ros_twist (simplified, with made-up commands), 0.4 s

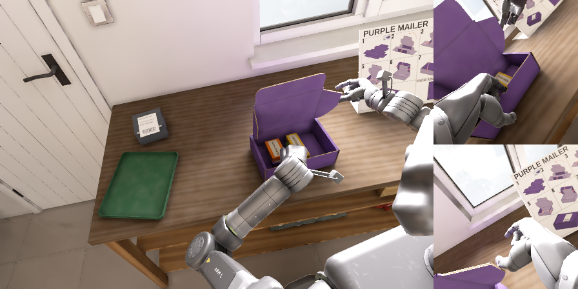R 601 -276 151, 67 58 -47, 66 -76 1, 32, tips 15 15 124, 15 80 125, 6 44 75, -10 40 66, -21 39 60. L 443 -40 52, 16 -11 -98, -81 56 -20, 33, tips 15 -13 124, 15 -80 125, 6 -43 74, -10 -40 66, -21 -39 60. Base. Camera 37 274 770, 65 -12 -75, -33 -93 -14

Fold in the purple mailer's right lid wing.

right_twist: {linear: {x: -0.081, y: 0.091, z: 0.023}, angular: {x: 0.21, y: -0.19, z: 0.39}}
right_gripper: {position: 0.034}
right_thumb: {thumb_x: 0.000, thumb_y: -0.003, thumb_z: -0.002}
right_index: {index_x: 0.000, index_y: 0.000, index_z: 0.000}
right_middle: {middle_x: 0.000, middle_y: 0.000, middle_z: 0.000}
right_ring: {ring_x: 0.000, ring_y: 0.000, ring_z: 0.000}
right_little: {little_x: 0.000, little_y: 0.000, little_z: 0.000}
left_twist: {linear: {x: -0.001, y: 0.000, z: 0.000}, angular: {x: 0.00, y: 0.00, z: 0.00}}
left_gripper: {position: 0.033}
left_thumb: {thumb_x: 0.000, thumb_y: 0.000, thumb_z: 0.000}
left_index: {index_x: 0.000, index_y: 0.000, index_z: 0.000}
left_middle: {middle_x: 0.000, middle_y: 0.000, middle_z: 0.000}
left_ring: {ring_x: 0.000, ring_y: 0.000, ring_z: 0.000}
left_little: {little_x: 0.000, little_y: 0.000, little_z: 0.000}
cmd_vel: {linear: {x: 0.000, y: 0.000}, angular: {z: 0.000}}
